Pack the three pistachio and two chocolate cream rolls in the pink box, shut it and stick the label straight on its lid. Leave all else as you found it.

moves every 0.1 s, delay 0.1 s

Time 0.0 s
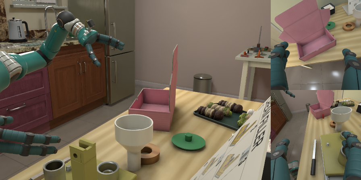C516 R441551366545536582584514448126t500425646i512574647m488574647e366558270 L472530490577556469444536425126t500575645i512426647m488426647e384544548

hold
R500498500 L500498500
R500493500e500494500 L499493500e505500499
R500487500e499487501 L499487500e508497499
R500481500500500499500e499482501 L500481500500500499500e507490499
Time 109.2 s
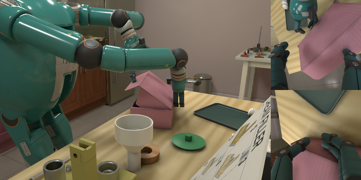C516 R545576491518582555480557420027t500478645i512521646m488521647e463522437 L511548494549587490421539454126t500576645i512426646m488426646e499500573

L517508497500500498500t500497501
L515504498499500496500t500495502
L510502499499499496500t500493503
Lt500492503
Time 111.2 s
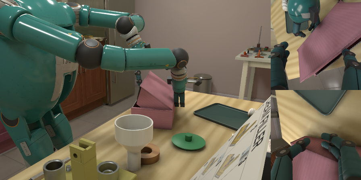C516 R545576490517582555481557420026t500478645i512521646m488521647e464521437 L517553492551585488421541454126t500574646i512426646m488426646e498502574

L503515501t500493503
L500515501500498497500t500493503
L499513501500499496500
L498512501
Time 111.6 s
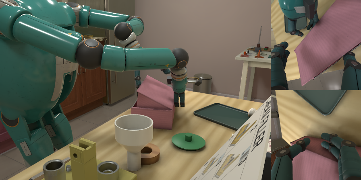C516 R545576490517582555481557420026t500478645i512521646m488521647e464521437 L516559493554583488423543453126t500574646i512426646m488426646e498506573

L499509501t500494502
L501504501500498498500
hold
hold
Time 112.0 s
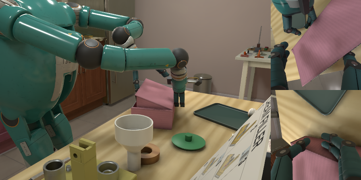C516 R545576490517582555481557420026t500478645i512521646m488521647e464522437 L515561493555583488423544453126t500574646i512426646m488426646e498508573

L494498502501500499500
L486497503501501500500t500497500i500505500m500505500
L485497502501505501500t500500499i500513500m500513500
L487498500501509502500t500502499i500512500m500512500
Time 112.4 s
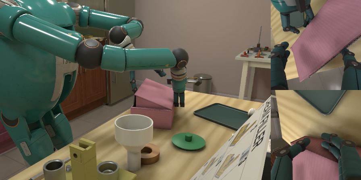C516 R545576491517582555480557420027t500478645i512521646m488521647e464522437 L511561494554583488422544455125t500572647i512429647m488429647e498508573

L488499497501513502500t500502499
R500498499t500499500i500501500m500501500 L489499495500516503500t500493501i500500501m500500501
R503486493 L490499495500518503500t500497500i500503500m500503500
R505474487499499500500 L490499496501518503500t500490500
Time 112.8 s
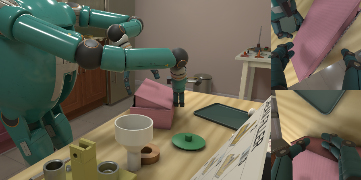C516 R546574489517582555480557420028t500477645i512522646m488522647e464521436 L505560492546585476412541476114t500569646i512438647m488438647e498505578

R502472482495497498500 L489500495501518503500t500490499
R498477478491494495500 L490501495500517503500t500496500i500501500m500501500
R494483476488492494500 L490504496500516504500t500493501i500507501m500507501
R492488477487491493500 L490507498501513504500t500498500i500501500m500501500
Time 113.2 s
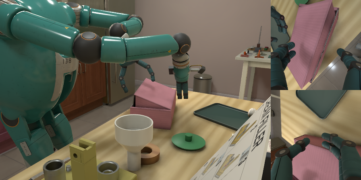C516 R546564481519586548488550414028t500477645i512522646m488522647e464516431 L501560490536587467407537498103t500562646i512442647m488442647e497504581

R490492479486491493500 L490514500501508503500t500497500i500503500m500503500
R490494479486491493500 L490519501501504502500t500492500i500505500m500505500
R491496479486491493500 L491520501500502503500t500500499i500497499m500498499
R492496478486491493500e493490482 L493519502500501503500
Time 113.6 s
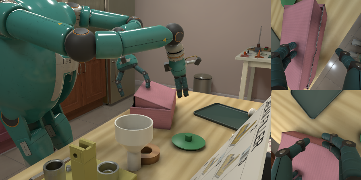C516 R541560470524593529507528404028t500477645i512522646m488522647e460512419 L496568490527589464406533509092t500555646i512447647m488445647e497508583

R493497478486491493500e493489483 L496517502m500497499
R495496477486490493500e493491484 L498513501i500498500m500498500
R496498476486490494500 L499511501
R498498475486491494500 L500509500m500500501
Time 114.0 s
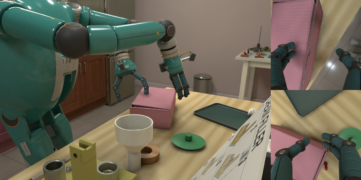C516 R539559460531594515522508403028t500477645i512522646m488522647e457509414 L494573490526590464406531510100t500559645i512442646m488440646e496511584

R500498474486491493500 L501505500m500501501
R501500473486491493500 L501501500m500502501
R502501472486491493500 L501489500
R503501472486491493500 L505478501500500500500
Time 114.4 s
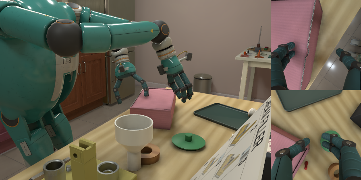C516 R539559448540592499535484407028t500477645i512522646m488522647e454507408 L494574490526590465406531509100t500559645i512442647m488441647e496512584

R504501472485491493500 L517474504499499498500
R505502472485491493500 L528476507499499498500
R505502473486490494500e492495489 L538480510499499498500
R506502472486490494500e491495489 L544484512499499498500
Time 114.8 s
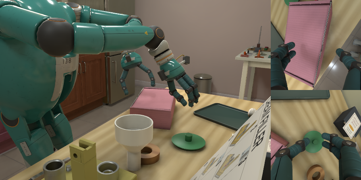C516 R542559435551585486544460419028t500477645i512522646m488522647e450506403 L503564492529589464406534508100t500559645i512442647m488442647e496505587

R507503472486491493500e491498490 L546485513499499498500
R507503473486491493500 L546485513498499498500
R507504474485491493500 L546486513498499497500
R508503475485490493500 L546485512
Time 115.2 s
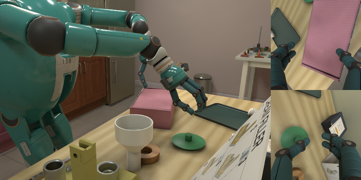C516 R545560423562575476549440437028t500477645i512522646m488522647e446504398 L524558498532587462407537506100t500559645i512442647m488442647e496499593

R508504475486490494500 L545486512499500498500
R508505475486491494500 L542487512499499497500
R509506475486491493500 L533490510499499498500
R511506476486490493500 L522493506499499498500
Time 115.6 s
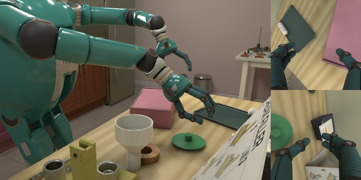C516 R549562412572562471550423460028t500477645i512522646m488522647e443506395 L543552503535585461408540505100t500559645i512442647m488442647e495496596

R511509477487491494500 L511497503
R510510480489493495500 L503499501
R509515487493495497500 L500500500500500500500
R509516493e505509507
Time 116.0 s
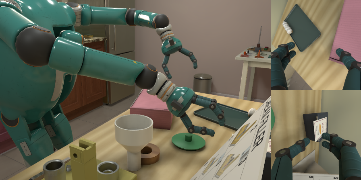C516 R554566402581551470547414481028t500477645i512522646m488522647e440510394 L547550504537584461409541504100t500559645i512442647m488442647e495496596

R505511497e505504506
L500500500
hold
R500501500500500500500
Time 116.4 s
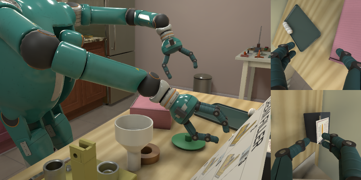C516 R556569401582550470546413482028t500477645i512522646m488522647e442512396 L547550504537584461409541504100t500559645i512442647m488442647e495495595

hold
R502501500
R509504499499500500500
R516508498
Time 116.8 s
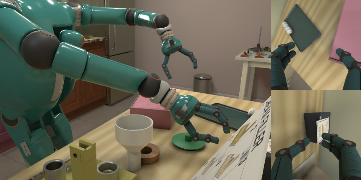C516 R557570401582550470546413482028t500477645i512522646m488522647e442513397 L547550504536585461409541504100t500559645i512442647m488442647e495495595

R517507498
R514503497
R512500496
R511500496
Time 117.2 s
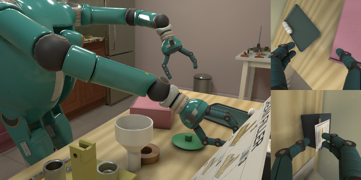C516 R564572400581550470546413483028t500477645i512522646m488522647e448515404 L547550504536585461409541504100t500559645i512442647m488442647e495495595

R507500498
hold
hold
Rt500504500i500496500m500495500
Rt500505500i500495500
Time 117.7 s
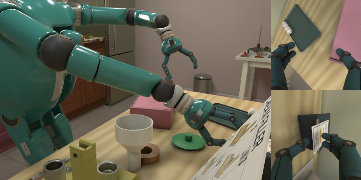C516 R566572399581550470547413483028t500477645i512522646m488522647e449516405 L547550504536585461409541504100t500559645i512442647m488442647e495495595

Rt500505500m500495500
Rt500505500i500495500m500495500
Rt500505500i500495500m500495500
Rt500505500i500495500m500495500
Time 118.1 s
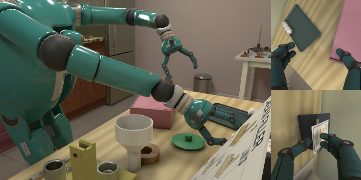C516 R566572399581550470547413483018t500482645i512517646m488517647e449516405 L547550504536585461409541504100t500559645i512442647m488442647e495495595

Rt500505500i500495500m500495500
Rt500505500i500495500m500495500
Rt500505500i500495500m500494500
Rt500505500i500495500m500494500
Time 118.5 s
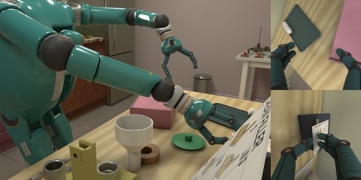C516 R566572399581550470547413483006t500488645i512511647m488511647e449516405 L547550504536585461409541504100t500559645i512442647m488442647e495495595

Rt500505500i500495500m500494500
Rt500501499i500499499m500498499
Rt500504498i500497498m500496498
Rt500506497i500496498m500495497
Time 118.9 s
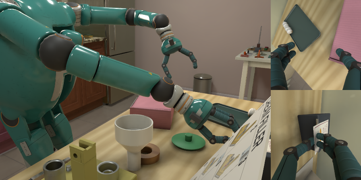C516 R566572399582549470546413483000t500491646i512508647m488508648e449515405 L547550504537584461409541504100t500559645i512442647m488442647e495495595

hold
R499498500
R497489501
R494479503500499501500i500495498
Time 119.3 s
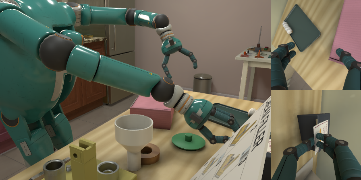C516 R566571399582549470546413483000t500492645i512508647m488508647e449514404 L547550504536585461409541504100t500559645i512442647m488442647e495496595

R490474508m500495498e494479485
R489475514501500502500
R488479524501499504500
R486479532501499504500
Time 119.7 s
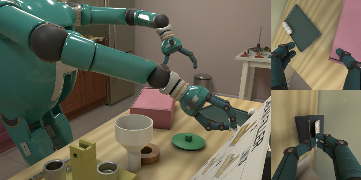C516 R562562403581551471548414483000t500493645i512507646m488507646e447508399 L547550504536585461409541504100t500559645i512442647m488442647e495496595

R484479539501499505500
R483480542502499506500
R483481543502498505500e506483503
R483482544502498505500
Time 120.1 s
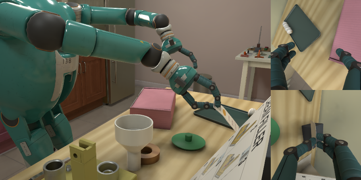C516 R555553419578557473555418482000t500493645i512507646m488507646e447501398 L547550504536584461409541504100t500559645i512442647m488442647e495495595

R483482544502499506500
R483483545502499506500
R483487545502498506500
R482491546502498506500e514491516
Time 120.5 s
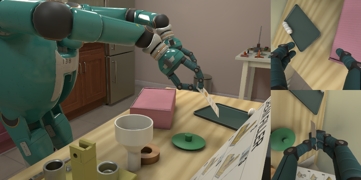C516 R547545439573564477561423482000t500493645i512507646m488507646e450495401 L547550504536585461409541504100t500559645i512442647m488442647e495496595

R482495547501498506500e515492519
R482497547501498506500e516496521
R482499547502499506500e516498523
R481501547502499506500e516499525
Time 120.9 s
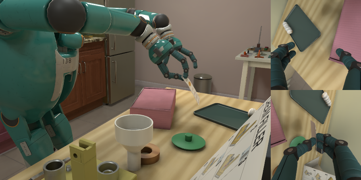C516 R539542459568571481569429482000t500493645i512507646m488507646e457492409 L547550504537584461409541504100t500559645i512442647m488442647e495495595

R482499546502498505500e515499526
R483500544502498505500e514500526
R487500535502499505500
R491499524
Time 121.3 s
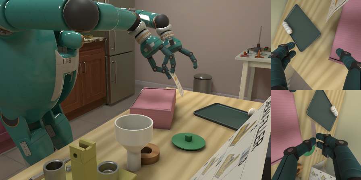C516 R530543480562577484575436482000t500493645i512507646m488507646e463492420 L547550504536585461409541504100t500559645i512442647m488442647e495496595

R495500512500500502500
R498500503500500501500
hold
hold
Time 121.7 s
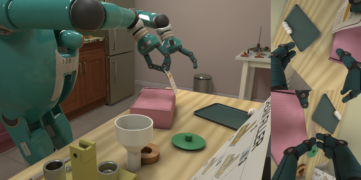C516 R527542486559579485577439482000t500493645i512507646m488507646e465492425 L547550504536585461409541504100t500559645i512442647m488442647e495496595

R494510502500498500500
R487520504499497500500
R482522504498498500500
R480519505499499499500
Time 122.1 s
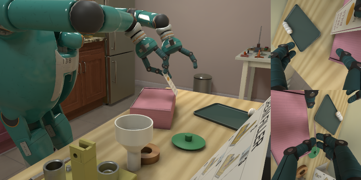C516 R525547487560579486577439484000t500493645i512507646m488507646e465495424 L547550504536585461409541504100t500559645i512442647m488442647e495496595

R479519505499499498500e499510500
R481520504i500495498e500510501
R484520503500500499500e500511502
R487520503500500499500m500496499
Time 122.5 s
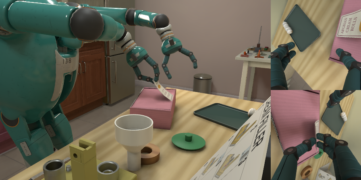C516 R515556489562577486576437486000t500493645i512507646m488507647e465501425 L547550504536585461409541504100t500559645i512442647m488442647e495496595

R491516502
R494515502
R496514501
R497512501
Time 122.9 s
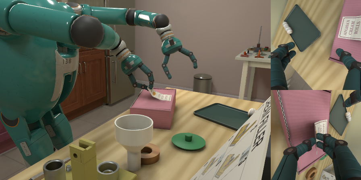C516 R512563490563577486575436486000t500493645i512507646m488507647e464505425 L547550504537584461409541504100t500559645i512442647m488442647e495496595

R497508500
R499503500
hold
hold
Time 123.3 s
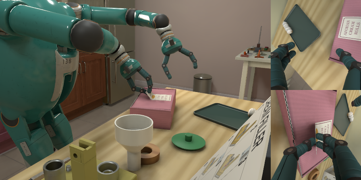C516 R511566490563577486575436486000t500493645i512507646m488507647e464507425 L547550504536585461409541504100t500559645i512442647m488442647e495496595

R501500500501500505500 L498506490496501501500
R502500500502500510500 L496513480491501503500
R504500499503500513500 L495517474489501503500
R505500498504500515500 L495518472488502503500
